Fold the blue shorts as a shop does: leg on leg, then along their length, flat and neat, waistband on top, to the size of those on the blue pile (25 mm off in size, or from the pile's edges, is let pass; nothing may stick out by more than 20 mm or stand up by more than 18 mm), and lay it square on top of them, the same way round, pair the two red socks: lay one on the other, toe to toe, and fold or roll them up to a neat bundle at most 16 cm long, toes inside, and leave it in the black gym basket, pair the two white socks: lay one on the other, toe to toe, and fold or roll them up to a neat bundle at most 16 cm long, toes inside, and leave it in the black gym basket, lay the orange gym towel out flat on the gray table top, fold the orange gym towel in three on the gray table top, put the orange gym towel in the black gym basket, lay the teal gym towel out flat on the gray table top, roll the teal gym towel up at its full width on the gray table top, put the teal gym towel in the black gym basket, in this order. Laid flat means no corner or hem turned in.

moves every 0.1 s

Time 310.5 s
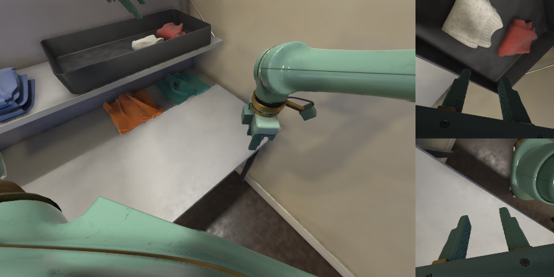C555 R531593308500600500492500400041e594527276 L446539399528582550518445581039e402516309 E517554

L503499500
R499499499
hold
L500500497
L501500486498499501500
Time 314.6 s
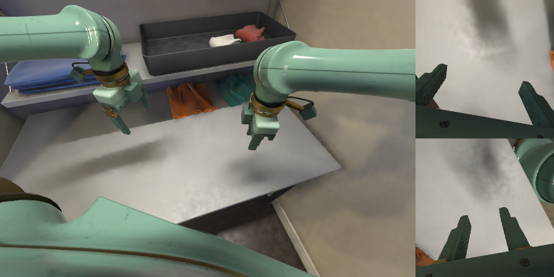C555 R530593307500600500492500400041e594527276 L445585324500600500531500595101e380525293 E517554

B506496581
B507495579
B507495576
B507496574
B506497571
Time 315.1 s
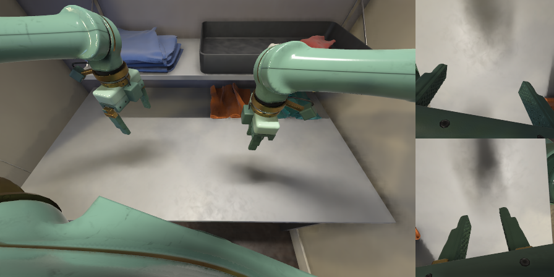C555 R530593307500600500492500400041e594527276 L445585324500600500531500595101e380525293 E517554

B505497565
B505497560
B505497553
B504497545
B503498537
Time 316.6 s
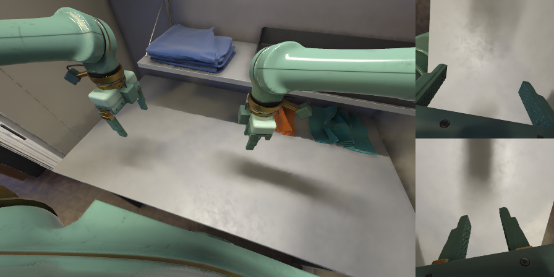C554 R527593309500600500497500400041e592527280 L441585322500600500526500596101e377525288 E515554

E433489
E446491
hold
hold
hold
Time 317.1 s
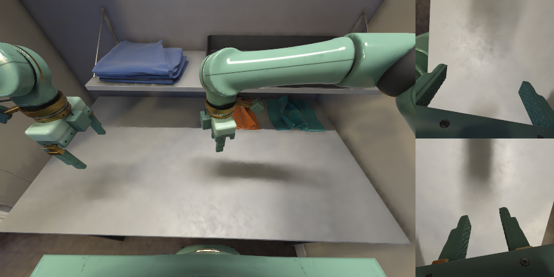C552 R506594313500600500522500402041e576528301 L420586304500600500502500600101e366526255 E500552

hold
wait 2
R500500500500501500497
R501500500501503501500
R501500501502506503500
R502500501502507503500
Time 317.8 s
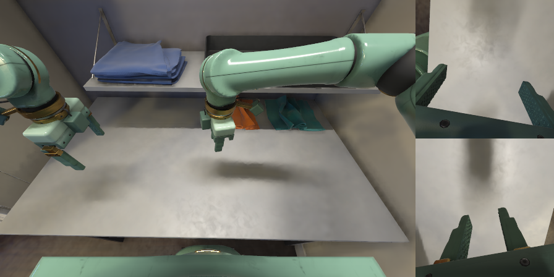C552 R505594313498600501517502402038e577528301 L419586304500600500501500600101e366526255 E500552

R502500502502508503500
R502500503503510504500
R502501503503510504497
R502502504503510504500
R502502505503511505500
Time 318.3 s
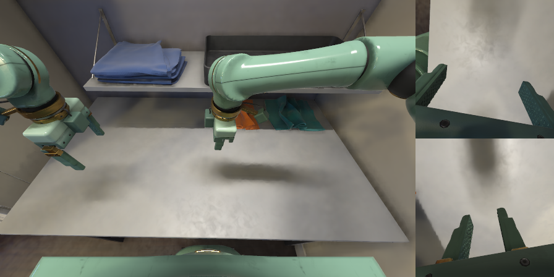C552 R506595315492599507499507400035e581529300 L419586304500600500501500600101e366526255 E500552

R503503506504512505500
R503503507504513505496
R503504507504513506500
R504505509504514506500
R504506510504514506500
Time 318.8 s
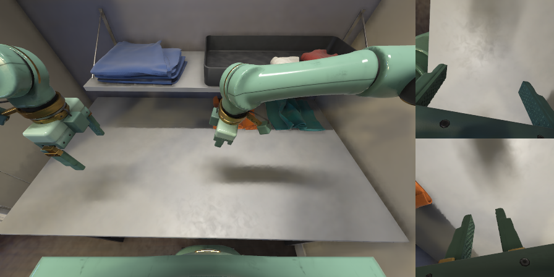C552 R508597319485597518473513404031e587531299 L419586304500600500501500600101e366526255 E500552

R504506511504514506495
R504507511504515506500
R504507512504515506500
R505508514504516506500
R505509516505516506496
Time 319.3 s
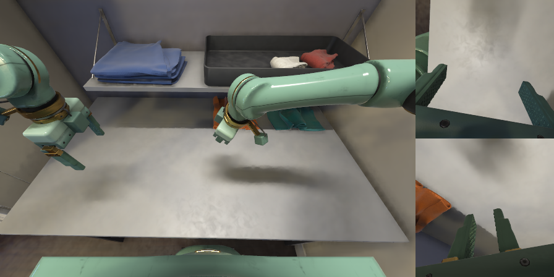C552 R510601326481593530445515418026e591535297 L419586304500600500501500600101e366526255 E500552

R505509516505516507500
R506510516505516507497
R507511517505516507500
R506511518505517507500
R506511519505517506500
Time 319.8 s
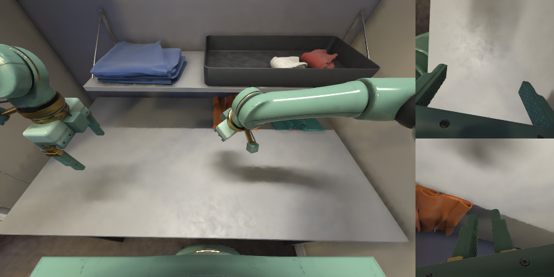C552 R513607336481587544421513440019e593542297 L419586304500600500501500600101e366526255 E500552

R506511519505516506496
R506511519505516507500
R507512519505516507497
R507512519505516506500
R506511519505516506500
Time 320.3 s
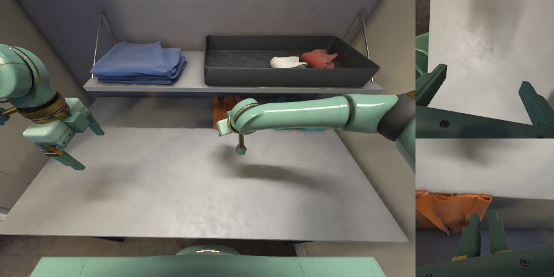C552 R517614347486581557405506469012e591551296 L419586304500600500501500600101e366526255 E500552

R506510519505515506500
R506511519504513505497
R506512521503508503500
R505513523
R504513525
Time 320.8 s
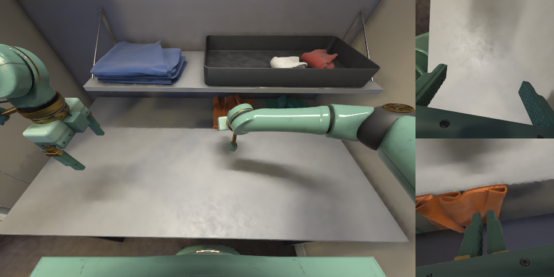C552 R520621359492577564401500488008e588557296 L419586304500600500501500600101e366526255 E500552

R503514527e489503503
R503514527
R503514526500499500492
R502515522
R501514520
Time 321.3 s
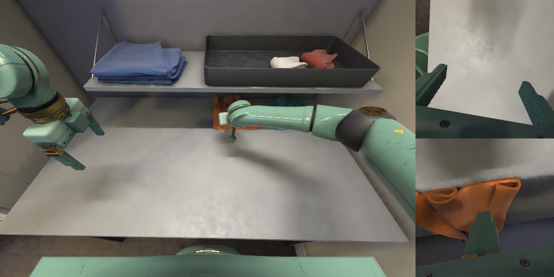C552 R522630373492577564401500487000e580561298 L419586304500600500501500600101e366526255 E500552

R501514517
R500514514
R500515511
R500513509
R499507505
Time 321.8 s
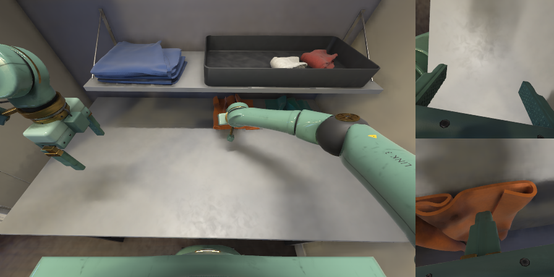C552 R522638381492577564401501487000e572566298 L419586304500600500501500600101e366526255 E500552

hold
hold
hold
R501500500
R501503500
R500505499
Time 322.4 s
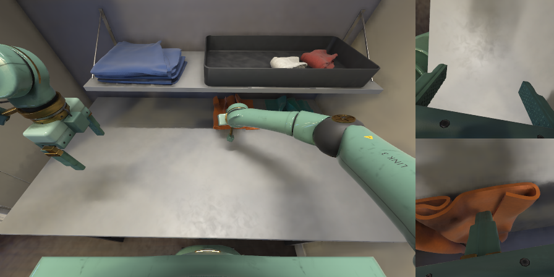C552 R522639381492577564401501487000e571566298 L419586304500600500501500600101e366526255 E500552

R499506499
R500506500
R500504500
R500502499
R500501499
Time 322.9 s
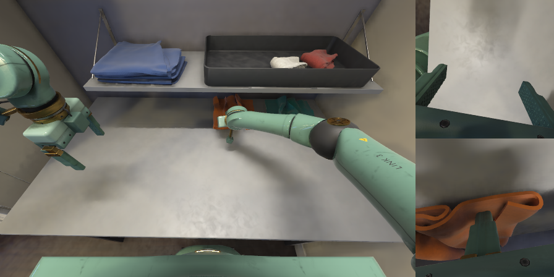C552 R522642381492577564401501487000e570568298 L419586304500600500501500600101e366526255 E500552

R501501499
hold
R500502500
hold
hold
hold
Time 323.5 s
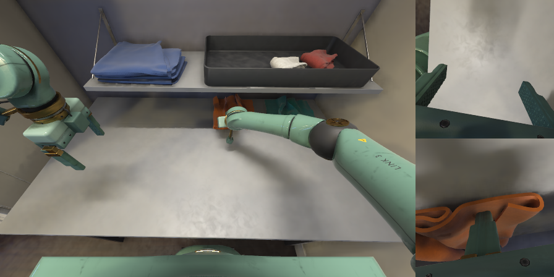C552 R522642381492576564401501487000e570568298 L419586304500600500501500600101e366526255 E500552

R499501497
R498501494499500501500
R496501491498500500500
R495501490
R494501489498500500500
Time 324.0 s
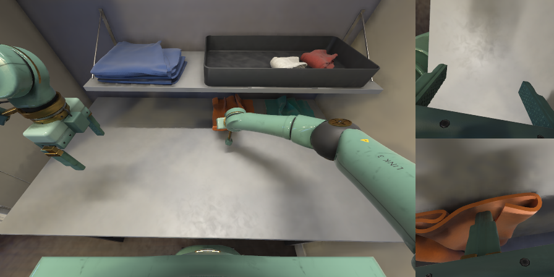C552 R520642378492577563401500487000e571569298 L419586304500600500501500600101e366526255 E500552

R494501488
R494501487498500500500
R493501486497500500500
R493501486
R493501485498500500500
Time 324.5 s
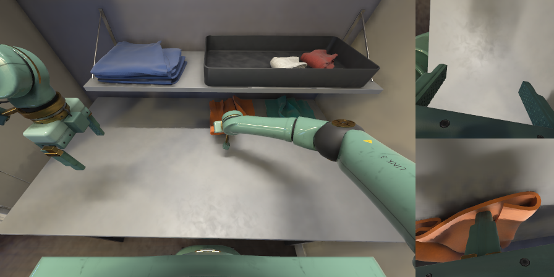C552 R517642371492579560401500487000e573569297 L419586304500600500501500600101e366526255 E500552

R493501485497500500500
R492501484497500500500
R491501483497500500500
R491501482497500500500
R492501482497500499500
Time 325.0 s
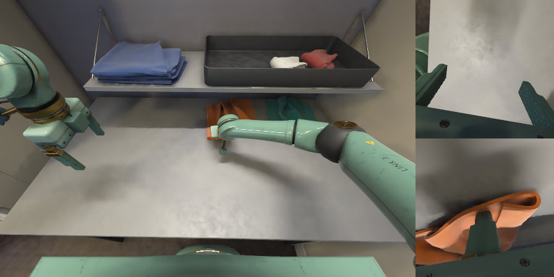C552 R513642363492582557401500487000e574570297 L419586304500600500501500600101e366526255 E500552

R492502482497500499500
R490502481497500500500
R490501480497500500500
R490501480497500500500
R490502480497500500500
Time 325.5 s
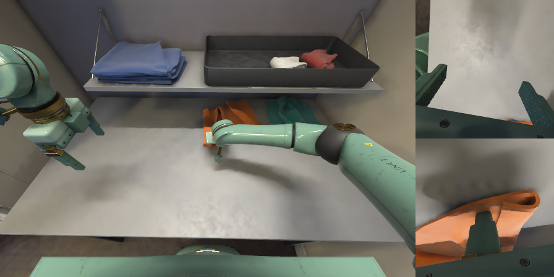C552 R508642353493584553401500487000e574571296 L419586304500600500501500600101e366526255 E500552

R490502479496500500500
R490501478496500500500
R490502478497500500500
R490502479497500499500
R490501478496500499500
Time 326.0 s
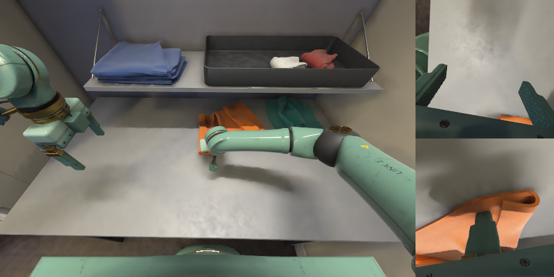C552 R503642342494587549401500488000e572572296 L419586304500600500501500600101e366526255 E500552

R489502477496500500500
R489502478496500500500
R490502478495500500500
R490502478495500499500
R490502477495500499500
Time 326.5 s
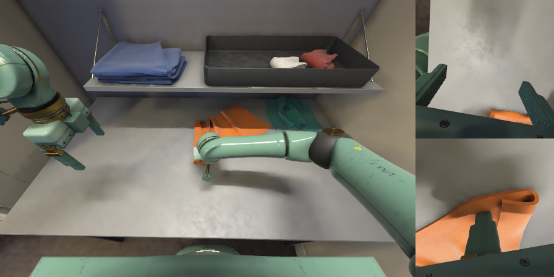C552 R498643331494590542401500488000e569574295 L419586304500600500501500600101e366526255 E500552

R490502478495500500500
R490502478495500500500
R490502478495500499500
R491501478495500499500
R490501478495500500500
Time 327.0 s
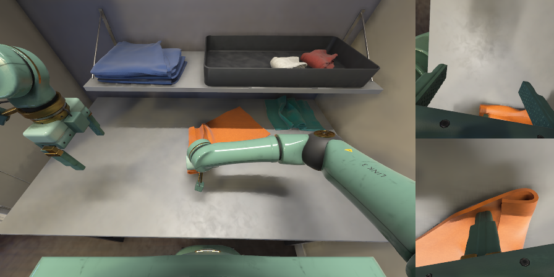C552 R493643319495594535401500488000e565576295 L419586304500600500501500600101e366526255 E500552

R491502479495500500500
R491501480495500499500
R491501480496500499500
R492502480496500500500
R492501480496500500500
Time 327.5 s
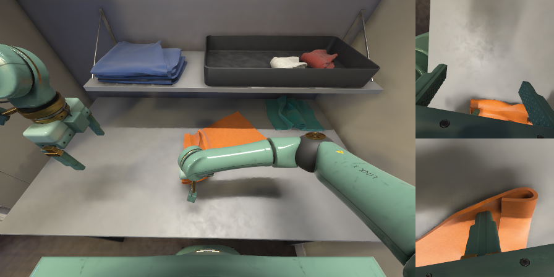C552 R488643309496596528401499488000e561577294 L419586304500600500501500600101e366526255 E500552

R492501481496500499500
R492502482496500499500
R492501482496500500500
R493501483496499500500
R494501484497499500500
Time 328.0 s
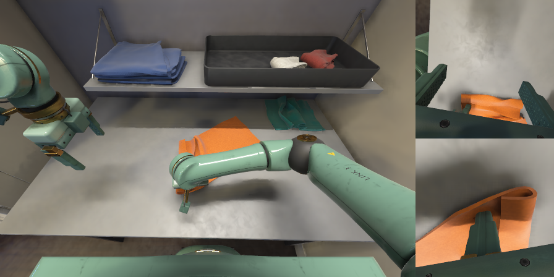C552 R484643300497598521401500488000e557578294 L419586304500600500501500600101e366526255 E500552

R494501484497500500500
R494501485497500499500
R494501486497500499500
R494501487497500500500
R495501487497500500500
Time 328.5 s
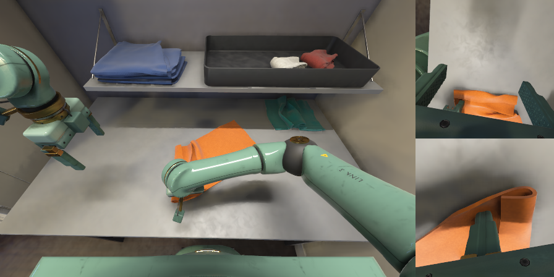C552 R481643293498599517401500488000e553579293 L419586304500600500501500600101e366526255 E500552

R496501488497500500500
R496501489
R496501492498500500500
R498501495
hold
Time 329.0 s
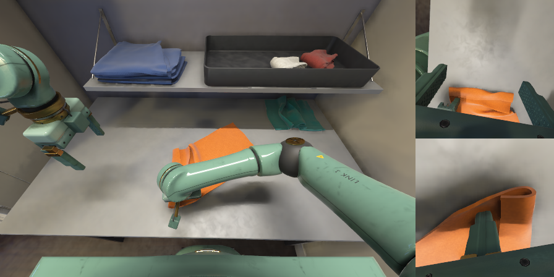C552 R479643288498599513401500488000e551579293 L419586304500600500501500600101e366526255 E500552

hold
hold
hold
R500492499
R500484499
R500480500
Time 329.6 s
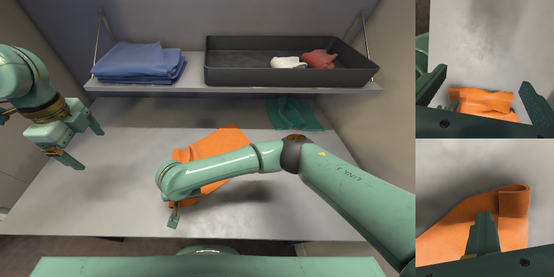C552 R479639288498599513401499488000e551577294 L419586304500600500501500600101e366526255 E500552

R500479500
R501480500500498500500
R503482500500496499500
R507483501499494499500
R511483500498493499500
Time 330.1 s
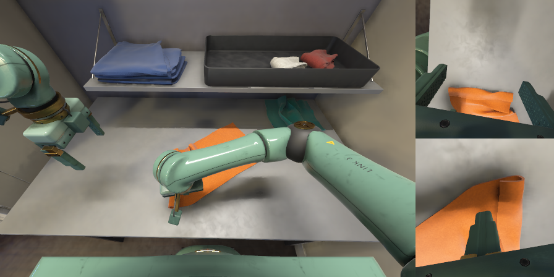C552 R481628288498599512402500481000e552570297 L419586304500600500501500600101e366526255 E500552

R517483501499493499500
R523483502499493498500
R528483503499492498500e527490504
R533484504499491499500
R538485504498491498500
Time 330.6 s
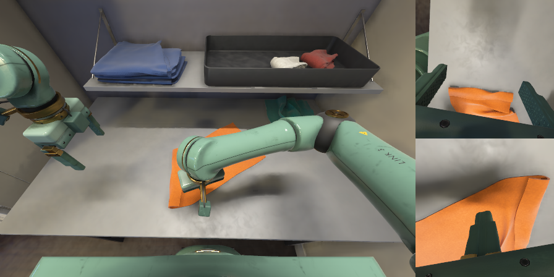C552 R496619290498599510406501466000e566564300 L419586304500600500501500600101e366526255 E500552

R541485504498491498500
R544486504498491498500
R546487504498491498500e547492489
R547487504498491498500e547493484
R546488504499490498500e545491481
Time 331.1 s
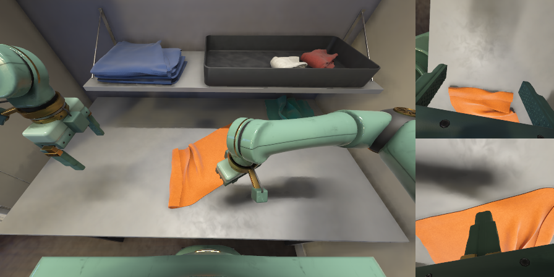C552 R520611292499600507414502450000e591558295 L419586304500600500501500600101e366527254 E500552

R542488504499490498500e541491480
R540489503498489498500
R538489503498487498500
R537490503499487499500
R537490503499487499500
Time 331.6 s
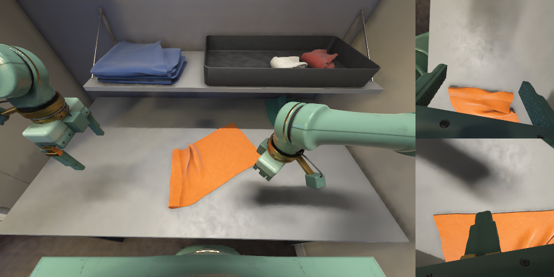C552 R542605294499600504428502431000e612554282 L419586303500600500501500600101e366526254 E500552

R537490503499487499500
R535491502499487499500
R534492502499488499500
R533492502499488499500
R532493502499488499500
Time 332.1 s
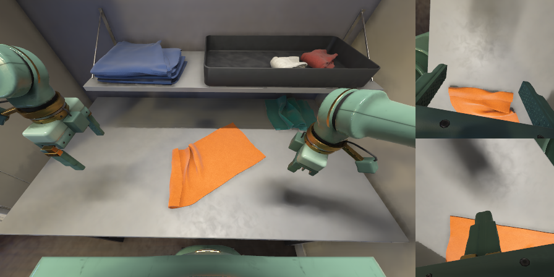C552 R561600295499600502447501416000e626549265 L419586303500600500501500600101e366526254 E500552

R531494502499489499500
R529494502499490499500
R528494502499491499500
R526495501500491499500
R524496501500491500500
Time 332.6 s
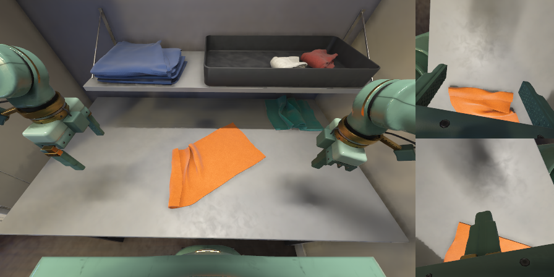C552 R576597296499600501463501407000e632545252 L419586303500600500501500600101e366526254 E500552

R522497501499492500500
R520497501499494499500
R517498501500495499500
R510499500500496500500
hold
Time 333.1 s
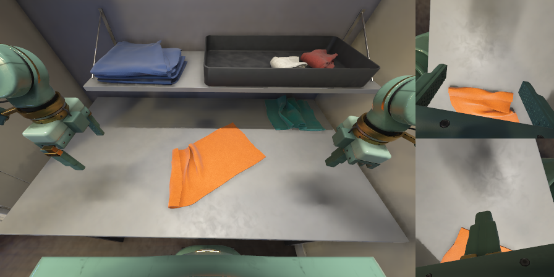C552 R585596297499600500473500404000e635543245 L419586304500600500501500600101e366526255 E500552

hold
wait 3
R499500500
hold
hold
hold
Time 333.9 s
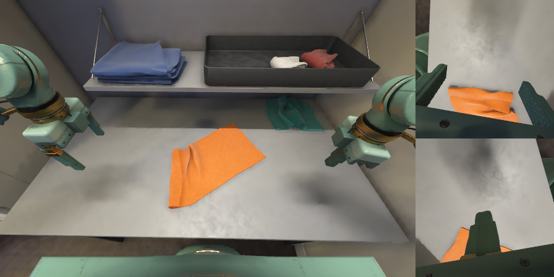C552 R584596297499600500473500404000e635543245 L419586303500600500501500600101e366526255 E500552

R493501507502503501500 L508502500500499500500
R486502514504507502500 L516505501500499500497
R483504518504508502500 L519508503500498500500
R480505520505509503500 L521509503
R477506522506510504500 L524510502500498500500
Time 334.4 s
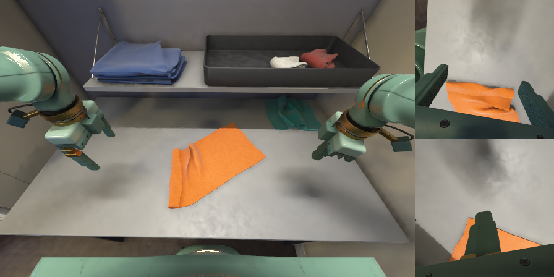C552 R577598305496600506462504408000e632546252 L427589305500600500499500600098e370524262 E500552

R477507524506511504500 L525511502500497500500
R476508526507512504500 L526513503500497499500
R474509528507513504500 L527515503500497499497
R472511529508513505500 L528516503500497500500
R473513531509514505500 L528518504500497500500
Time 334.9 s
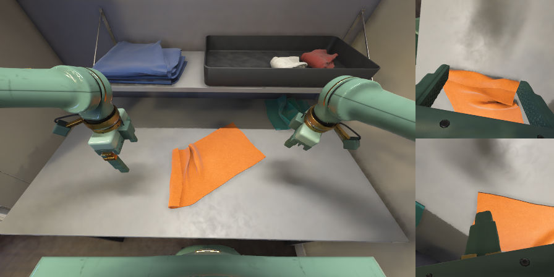C552 R563603320492598520441512420000e625553265 L442597306499600500493500600095e380524276 E500552

R474514532509515505500 L528520504500497499500
R474514532509515505500 L527521503501496499500
R474516533509515505500 L526522503501496499500
R474517533509515506500 L525523504500496500497
R476517532509515506500 L524523504500496500500
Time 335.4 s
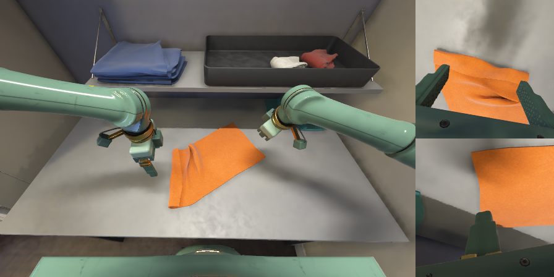C552 R549612338491592537420516442000e613563277 L457609309499600500486500599091e393529289 E500552

R478517532509514505500 L522524504501497499500e523511516
R478518531506509503500 L520524504501497499500e522512514
R478519529 L518523504500497500500e519516512
R479521528501501500500 L517524504500498500500e517519510
R482521527 L516523504e518517509
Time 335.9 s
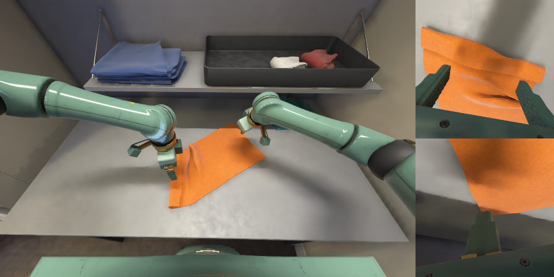C552 R536623355493589545412516455000e597572286 L468623311499600499481500598092e405537297 E500552

R485521524 L513523503
R487521521 L512523502
R491520517 L510522502
R495520514 L508520502
R499519512 L507518501
